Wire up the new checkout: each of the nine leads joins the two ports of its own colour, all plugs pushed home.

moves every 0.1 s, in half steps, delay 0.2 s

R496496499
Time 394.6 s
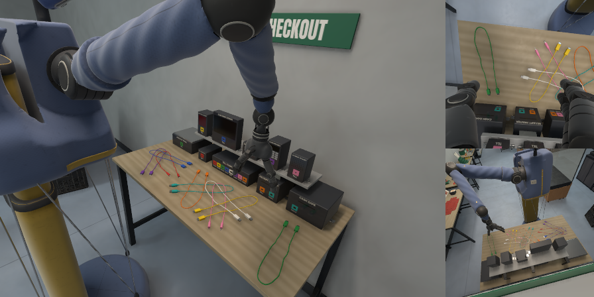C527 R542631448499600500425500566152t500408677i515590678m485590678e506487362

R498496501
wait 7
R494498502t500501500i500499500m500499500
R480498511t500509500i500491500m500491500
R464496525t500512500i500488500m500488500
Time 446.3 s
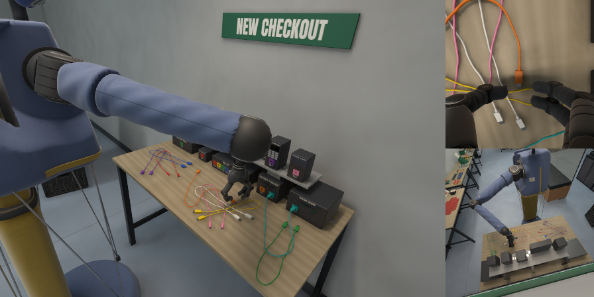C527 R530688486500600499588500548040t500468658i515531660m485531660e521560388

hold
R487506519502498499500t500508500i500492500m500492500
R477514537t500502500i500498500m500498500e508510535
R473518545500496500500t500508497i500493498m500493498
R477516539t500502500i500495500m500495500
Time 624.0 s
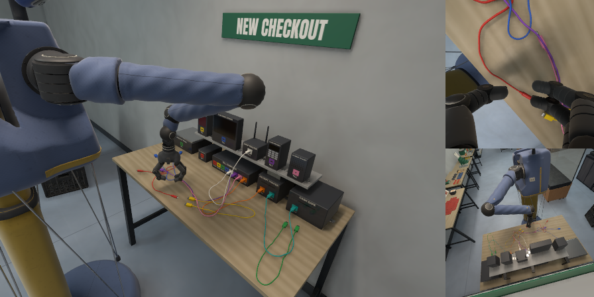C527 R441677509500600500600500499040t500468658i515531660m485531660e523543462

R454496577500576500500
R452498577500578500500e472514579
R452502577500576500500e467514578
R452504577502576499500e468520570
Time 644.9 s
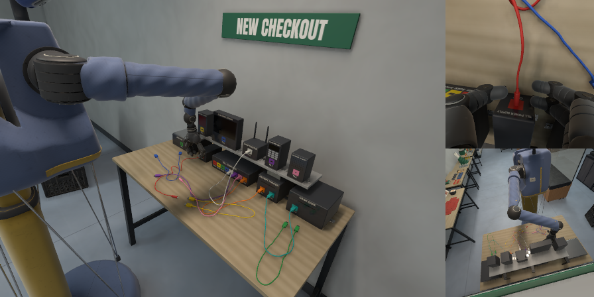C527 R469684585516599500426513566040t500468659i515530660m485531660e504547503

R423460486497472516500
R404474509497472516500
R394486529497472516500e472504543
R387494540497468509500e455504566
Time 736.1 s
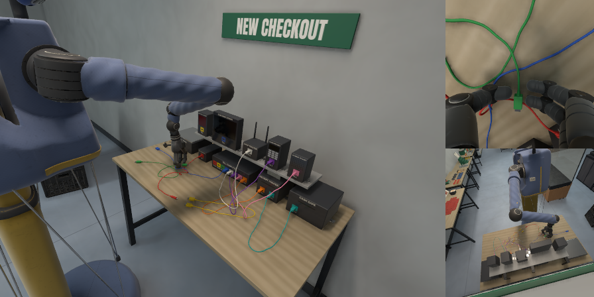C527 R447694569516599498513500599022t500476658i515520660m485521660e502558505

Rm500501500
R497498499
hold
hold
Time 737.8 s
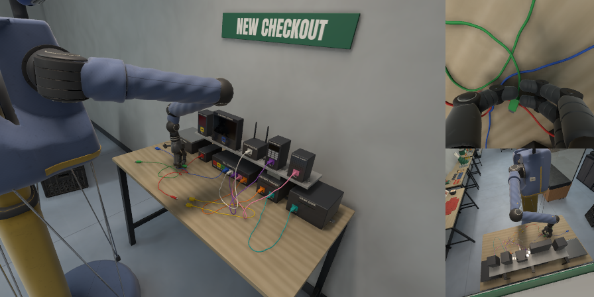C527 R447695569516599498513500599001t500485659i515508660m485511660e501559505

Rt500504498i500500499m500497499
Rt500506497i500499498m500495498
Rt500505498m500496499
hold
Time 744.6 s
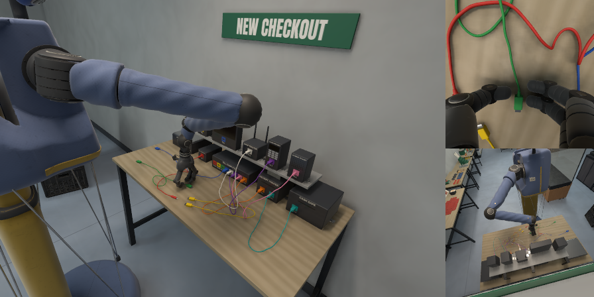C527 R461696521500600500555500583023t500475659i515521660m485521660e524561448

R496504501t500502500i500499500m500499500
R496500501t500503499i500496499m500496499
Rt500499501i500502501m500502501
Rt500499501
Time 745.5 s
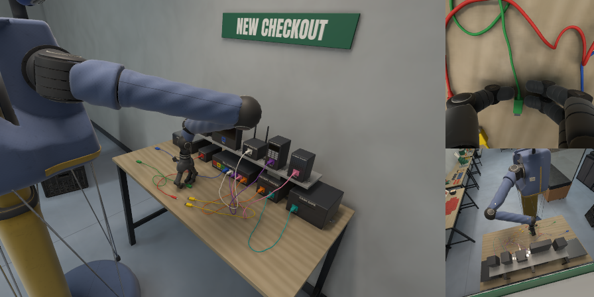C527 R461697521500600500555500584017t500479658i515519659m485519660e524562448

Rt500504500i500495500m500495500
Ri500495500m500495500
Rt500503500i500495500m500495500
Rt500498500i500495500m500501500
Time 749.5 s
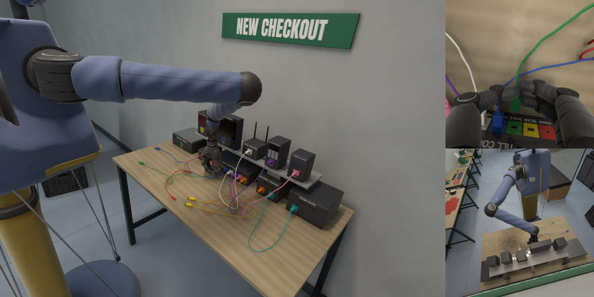C527 R499689545508600497422508562000t500486659i515504660m485513660e523543463

Rt500502499i500499500m500497499
hold
R498496501
hold
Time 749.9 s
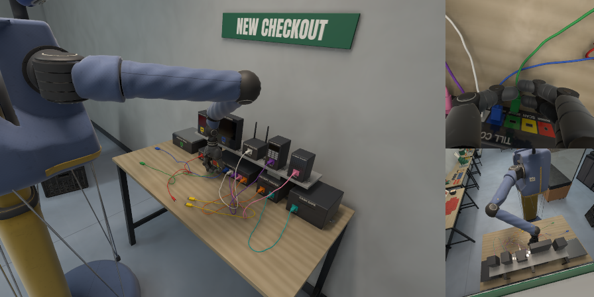C527 R500689546509600498420508560000t500486659i515504660m485513660e523543463

hold
hold
R503492508496500495500
R508488516493500492500
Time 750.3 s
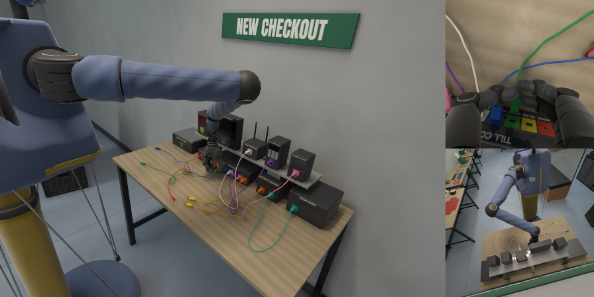C527 R500689547509600498421508560000t500486659i515504660m485513660e523543463

R506492519496500493500i500498499
R506502511
R506506506499500498500
R506504504
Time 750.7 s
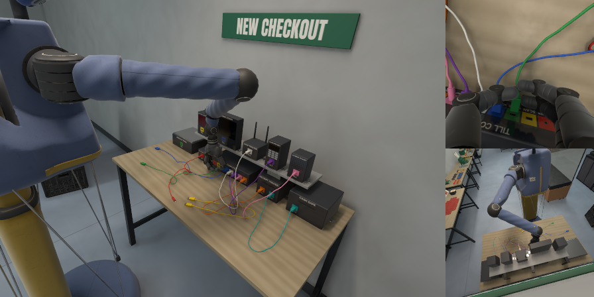C527 R502689550513599495421513560000t500486659i515504660m485513660e521543469

R504500505
R501496504
hold
hold
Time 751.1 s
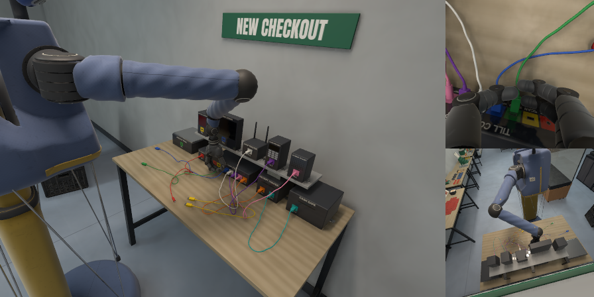C527 R504689551513599495421514560000t500486659i515504660m485513660e520543470

Rt500504498m500496499
Rt500503499m500497499
Rt500503498m500496498
Rt500504498
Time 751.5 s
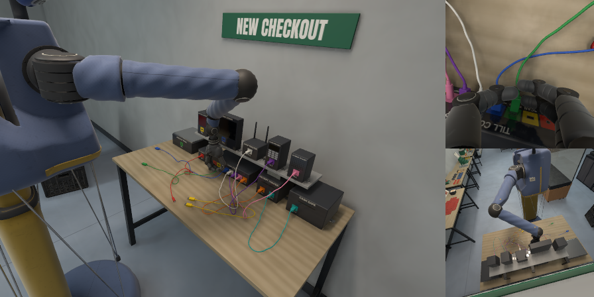C527 R504689551513599495421514560000t500486659i515504660m485513661e520543470

R501496502t500505497i500497498m500495497
R501494504t500509495i500494496m500492496
R504494507t500512492i500491494m500489494
R505492509
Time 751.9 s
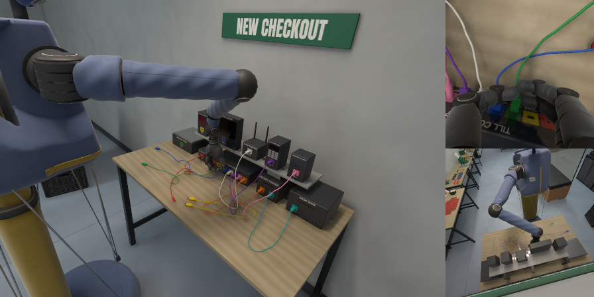C527 R504689551513599495421514560000t500487659i515504660m485512660e520543470

R508492510
R511492513
R513494513m500488494
R510494511
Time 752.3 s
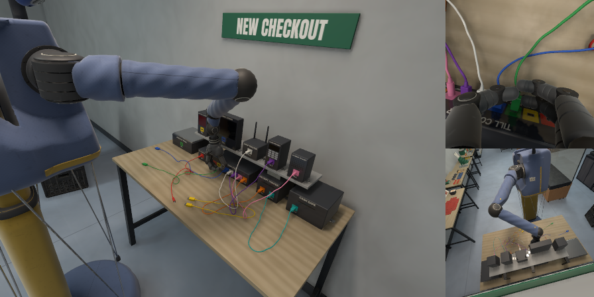C527 R505688552513599495421514560000t500487658i515503659m485513661e520543471

R508494510
hold
hold
R504494507t500509494i500495496m500491494
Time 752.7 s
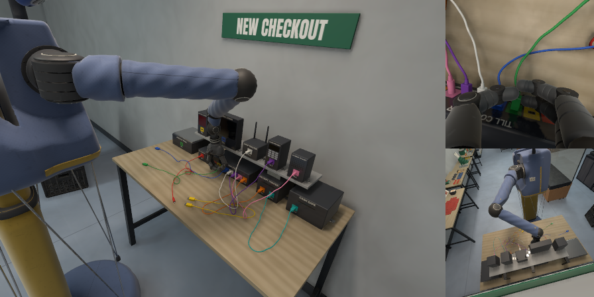C527 R505688552513599495421514560000t500487658i515503659m485513661e520543471

R501494504t500497499i500508499m500501497
R499494503t500485500i500521501m500513499
R494494502t500480502i500522501m500516500
R492492501t500480503i500522502m500516501
R491490499t500487502i500512500e498494507
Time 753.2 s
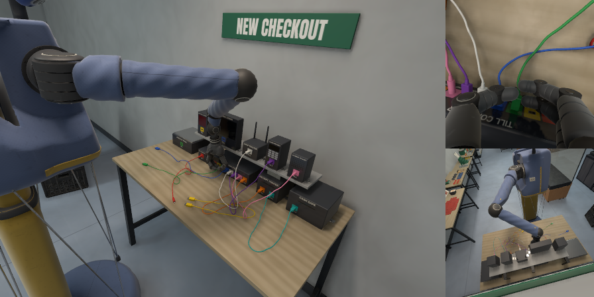C527 R505688552513599495421514560014t500480657i515515659m485519659e520543471

R492482494t500491502i500506500m500504500
R488472489499498503500t500493502m500501500
R478462480501488508500t500500499
R468458468503478514500t500504498
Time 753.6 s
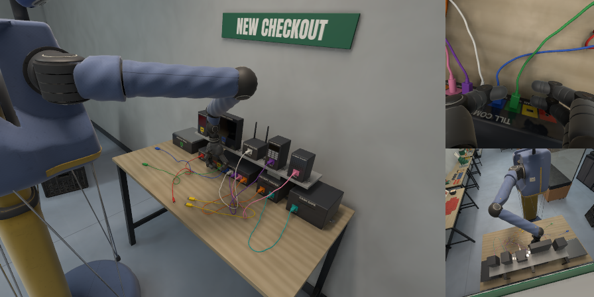C527 R504686552513599495421514560044t500464660i515530660m485531660e521540470

R463444458506474517500t500505498
R464426455506472517500e516458423
R468406456502464512500t500502500
R469392458499456504500
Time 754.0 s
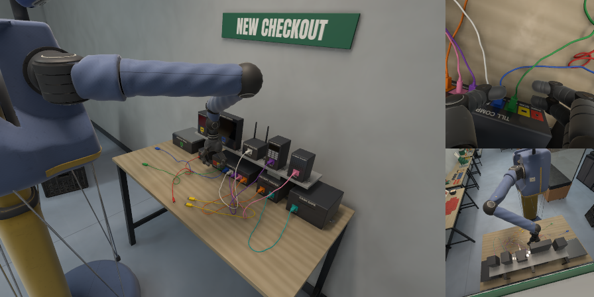C527 R498675544504600499412504547041t500466658i515530660m485531660e525533455

R473386456498452501500e502432444
R473392456498452501500e498430450
R468432443496452501500
R463484428496452501500
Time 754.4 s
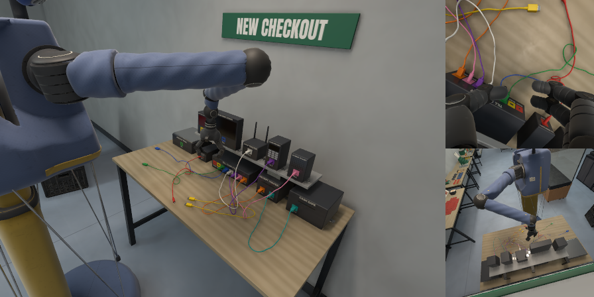C527 R492653535501600501401501516040t500468658i515530660m485531660e525518442

R461532420498452501500
R459562415498452501500e507538451
R457576415498452501500e506542460
R456578418498452501500e506546460
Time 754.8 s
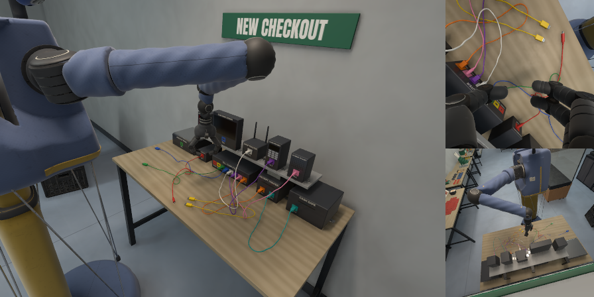C527 R485652519501600500402501480040t500468658i515530660m485531660e526520432

R456576420498454501500e505548458
R457574422500454500500
R463570432500454500500
R471566446500454500500
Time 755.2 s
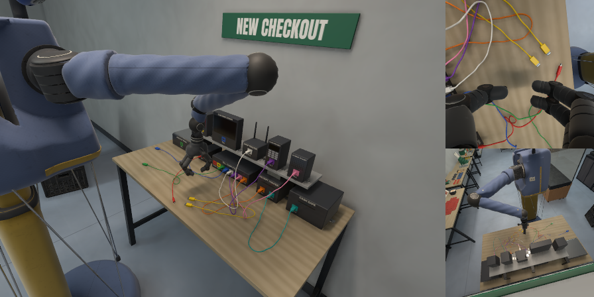C527 R476670501500600499416500446040t500468658i515530660m485531660e528530424

R480556467500452500500e500556468
R487546479500452500500e497568459
R492532488500454500500e495562460
R494520494500454500500
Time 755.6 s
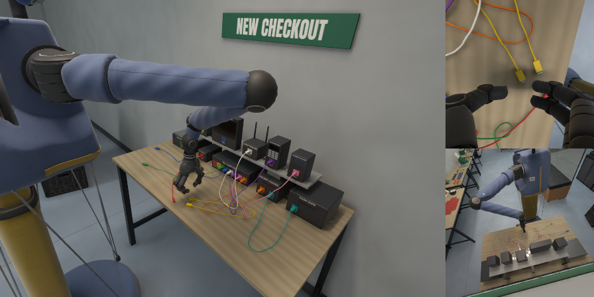C527 R471684491500600500440500420040t500468658i515530660m485531660e527542419

R495508497500452500500
R496502499500456500500
R497498499500472500500
hold
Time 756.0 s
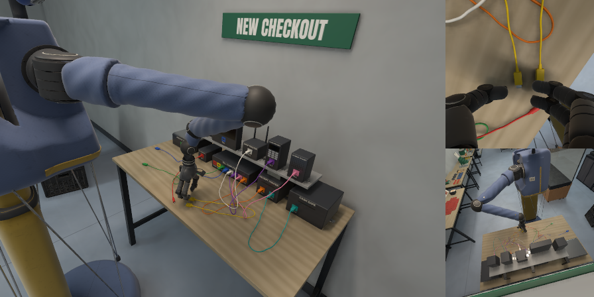C527 R470688490500600500472500404040t500468658i515530660m485531660e527547417

hold
hold
hold
hold
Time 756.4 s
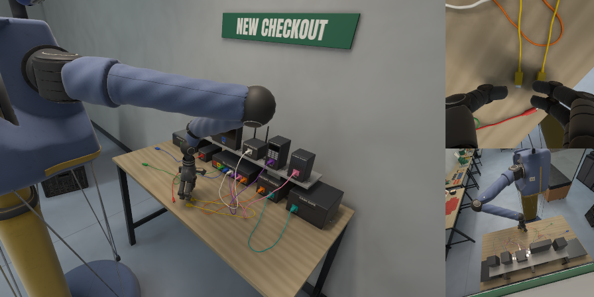C527 R470688490500600500480500402040t500468658i515530660m485531660e527547416

R497496503
hold
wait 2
R517504494t500508500i500492500m500492500
R539510491t500502500i500498500m500498500
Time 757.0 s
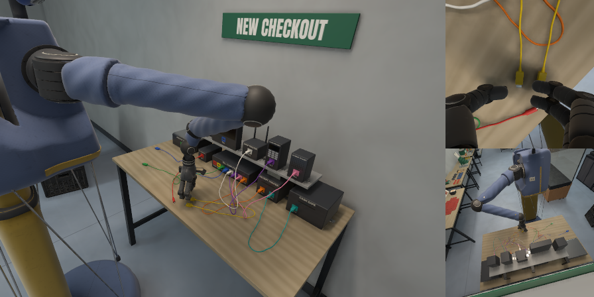C527 R470688490500600500479500402040t500468658i515530660m485531660e527547417

R549512488t500509497i500493498m500493498e494510449
R547510489t500502500i500495500m500495500e490520451
R545510489e492516452
R539510491t500501502i500496501m500496501
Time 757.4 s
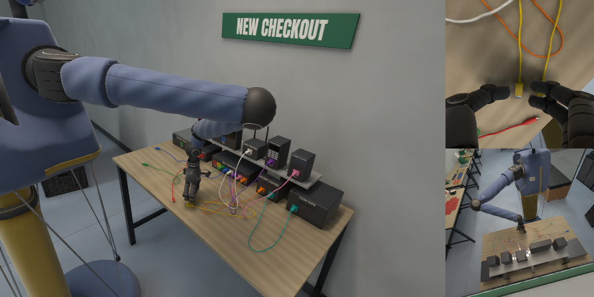C527 R479690488500600500479500402028t500474657i515525659m485525659e526548408

R524514496t500502501
R508518499t500503500
R500518500t500505497i500495498m500495498
R497514499t500511493i500490495m500489495
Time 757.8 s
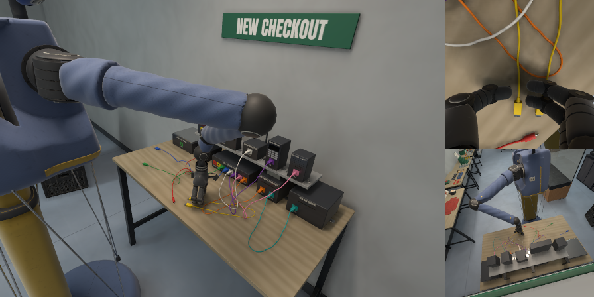C527 R486694487500600500480500402022t500476659i515520660m485521660e525550405

R497508499t500501499i500499499m500498499
R496504499t500498503i500504502m500504502
R486500503t500495504
R475498506m500504502
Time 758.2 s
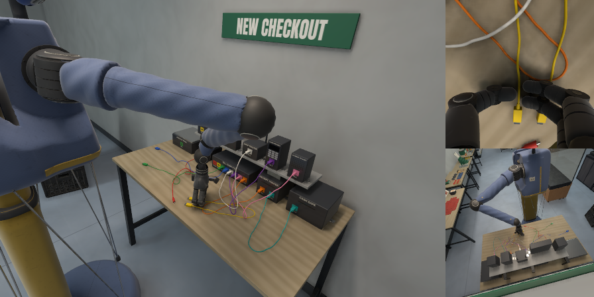C527 R486697487500600500479500402010t500482655i515515657m485515658e525552405

R473500507
R474500504t500499501m500502501
R482500502i500501501
R488500502t500499501
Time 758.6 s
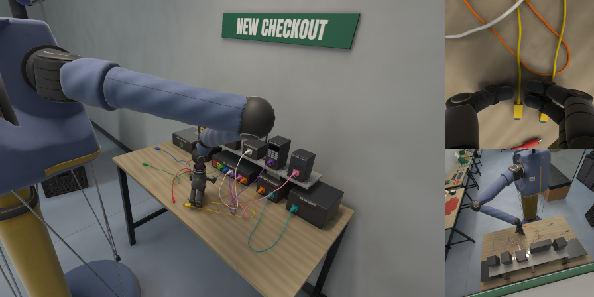C527 R482697488500600500479500402017t500479658i515519659m485519659e526553408

hold
R496500499i500501501
Rt500499501
Rm500502501
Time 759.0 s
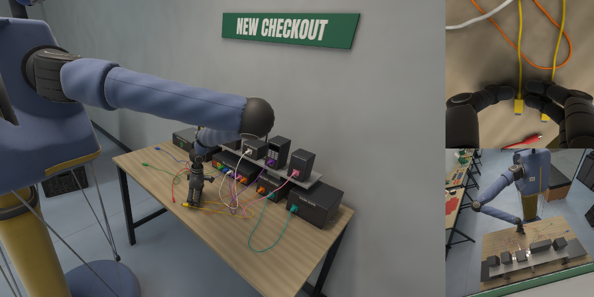C527 R480697488500600500479500402018t500479658i515520660m485520660e526553409

Rt500503501i500497501m500497501
R497500497t500505500i500495500m500496500
R497498497m500495500
Rt500504500i500495500m500495500
Rt500503500i500495500m500495500
Rt500503500i500495500m500495500
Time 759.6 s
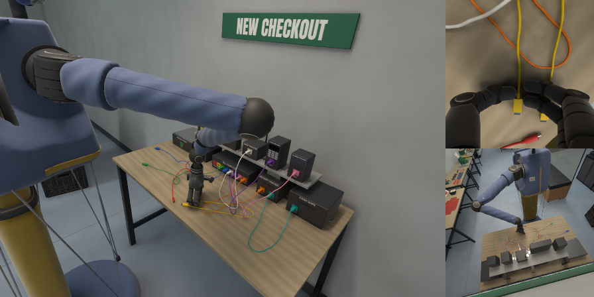C527 R480697488500600500479500402009t500484658i515515660m485516660e526553408

Rt500498500i500495500m500501500
Rt500498500i500495500m500501500
Ri500495500
Ri500495500
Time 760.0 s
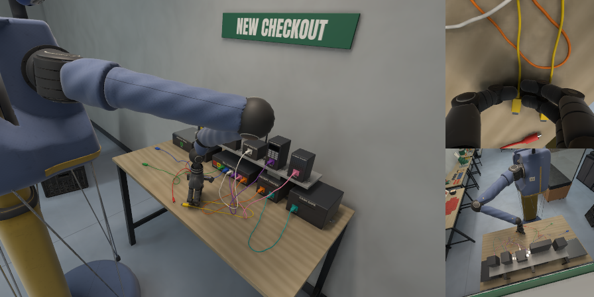C527 R480697488500600500479500402006t500483658i515509660m485514660e526553408

Ri500495500
Rt500502500i500500499m500499500
Rt500505499i500499499m500497499
Rt500506497i500498498m500495498
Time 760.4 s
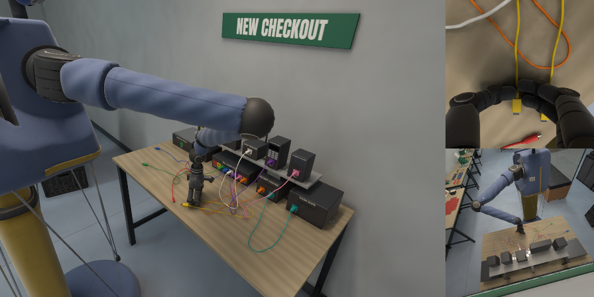C527 R480697488500600500479500402004t500483659i515505660m485514660e526553408

R497498499
R497492499t500505497
R497486499
R498480501t500504498
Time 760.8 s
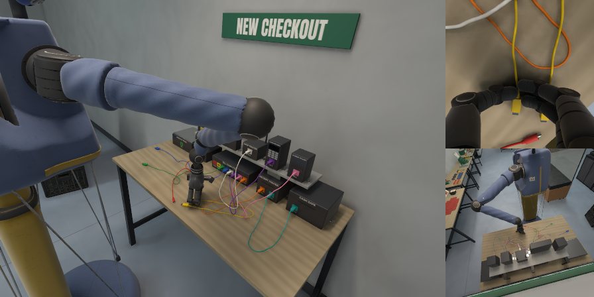C527 R480697488500600500479500402001t500485658i515505659m485513660e526553408

R496476501
R496472501t500504498e501482496
R497474499
R498482501
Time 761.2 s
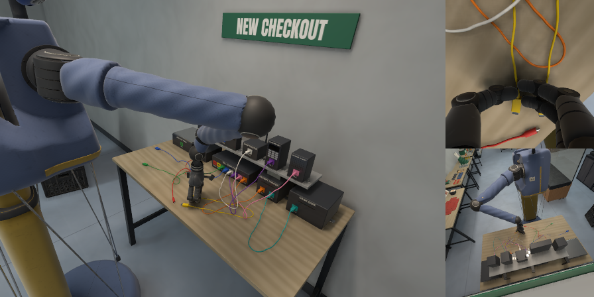C527 R480692488500600500479500402001t500486658i515505659m485513660e526550407

hold
hold
hold
R487482513499522498500
R476464529499546498500
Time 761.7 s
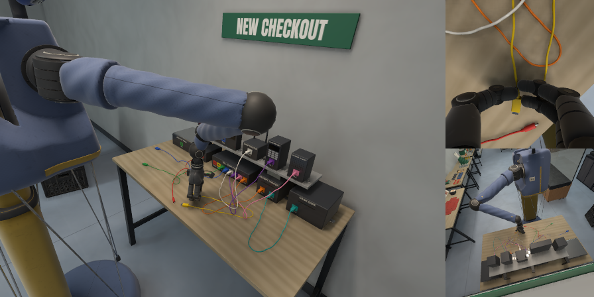C527 R480690488500600500479500402001t500486658i515505659m485513660e526549407

R467448545500558500500
R462438557500562500500e508482554
R463430572500564500500e508472573
R468426587500564500500e506470582
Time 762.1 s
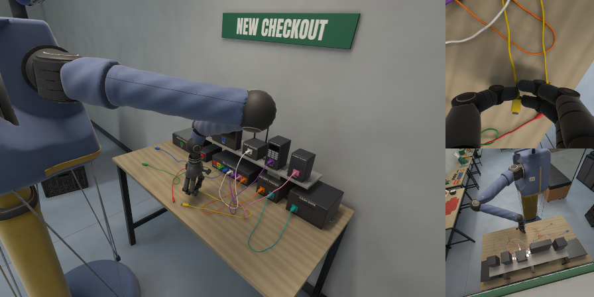C527 R475682495500600500448500415001t500486658i515505659m485513660e527547416

R485436600500562500500e502472588
R503450611500562500500e499478587
R523474613500562500500e495494580
R536498608500562500500e492510572
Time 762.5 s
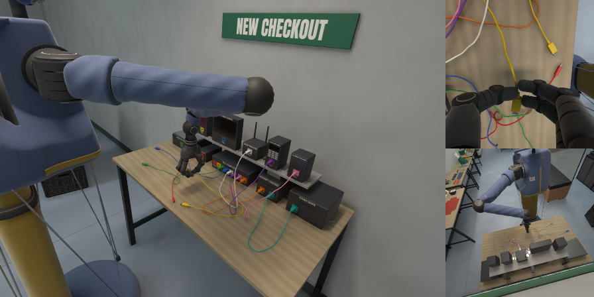C527 R471669514500600500415500448001t500486658i515505659m485513660e527541437

R548532598502564499500e491526562
R553558583502564499500e491540549
R551564565502562499500
R542562549501562497500
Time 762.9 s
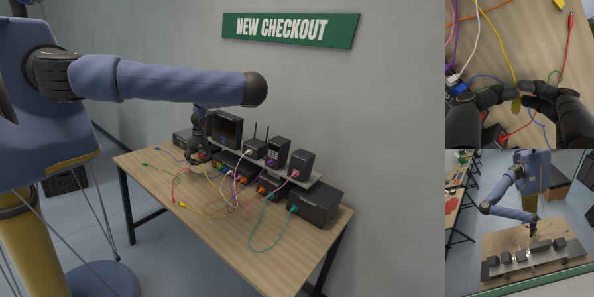C527 R479672537500600499400500493001t500486658i515505659m485513660e525545452

R530556532503562497500
R516546518503560497500
R509532509503548491500
R508520510502534487500
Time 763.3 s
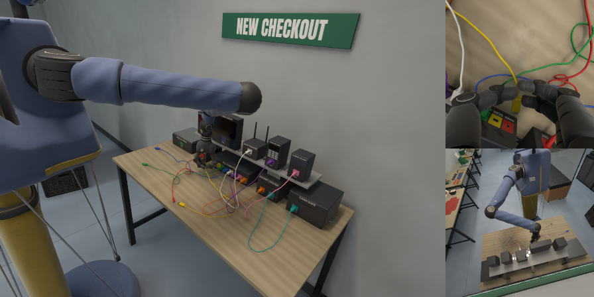C527 R488685547500600499408500539001t500486658i515505659m485513660e523555457

R511510515501528483500e493504530
R515504518501526483500
R513500519501516489500
R508498512
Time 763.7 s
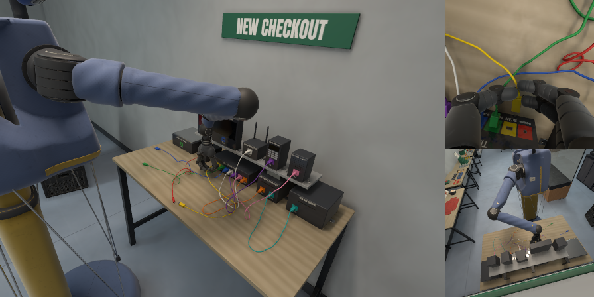C527 R491689550509600499422508562001t500486658i515505659m485513660e521557463

hold
R500496500
hold
hold
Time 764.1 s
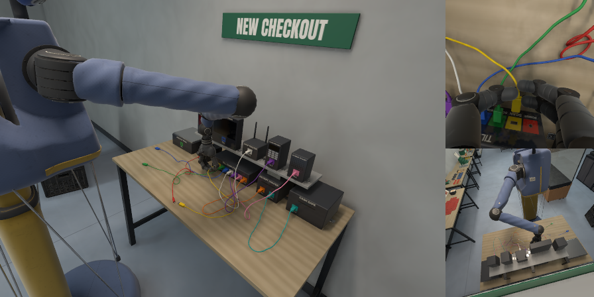C527 R493690552512599498425510565001t500486658i515505659m485513660e521557464

R506490511
R515486520499498498500
R515490518
R510500511
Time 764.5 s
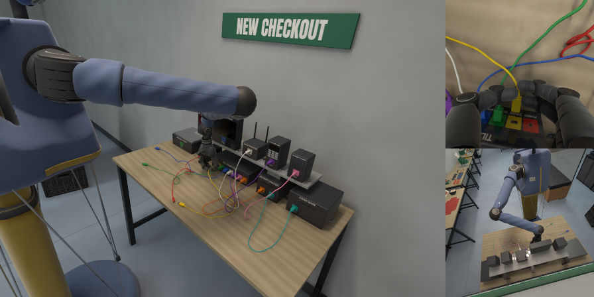C527 R494689554512599499425510565001t500486658i515505659m485513660e521557466

R507504508
R504504507
R504500505
hold
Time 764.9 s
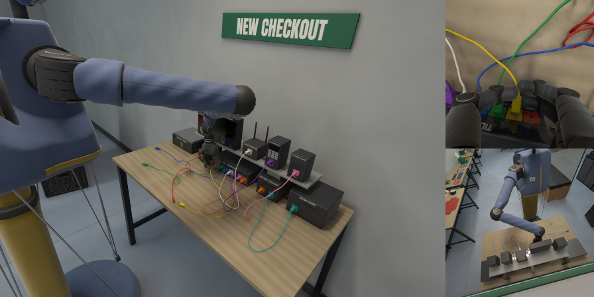C527 R497689557512599498424511565001t500486658i515505659m485513660e520557467

Ri500497499
R499496504
hold
hold
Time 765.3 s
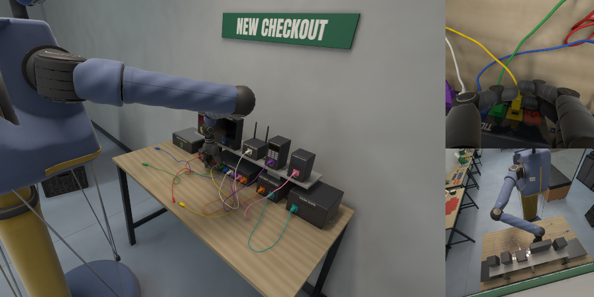C527 R497689557512599498424511565000t500486658i515504659m485513660e520557467

hold
R502494506t500507496i500496497m500493497
R505492509t500511494i500493495m500490495
R508492510
R511492513i500493496
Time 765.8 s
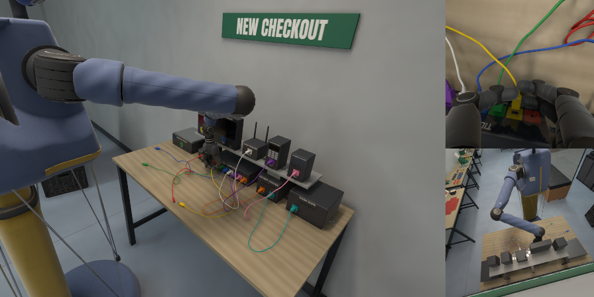C527 R498689557512599498424511565000t500487657i515503659m485513660e520557467

R511492515m500489495
R513492519
R513494519
hold
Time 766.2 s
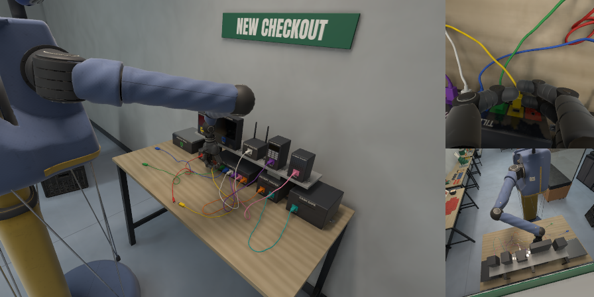C527 R498688557512599498424511565000t500487657i515503658m485514660e520557468

hold
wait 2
R513496521t500513493i500491495m500487493
R516496524t500518489i500487492m500483490
R519496525m500482490
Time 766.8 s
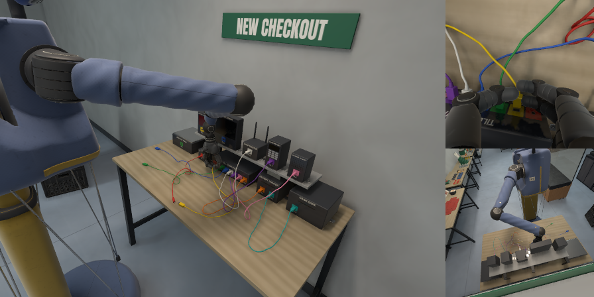C527 R498688557512599498425511565000t500487657i515503658m485514660e520557468

R520496527
R520496529
R522498528
R522498528
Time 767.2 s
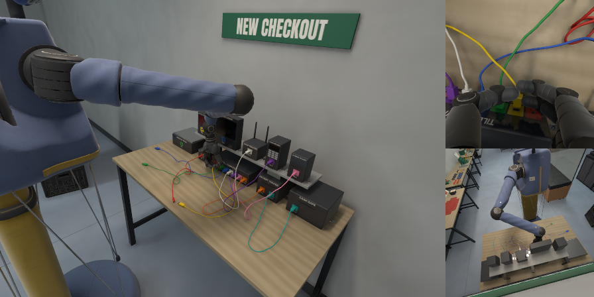C527 R498688557512599498425511565000t500487657i515503658m485514661e520557468

hold
hold
hold
hold
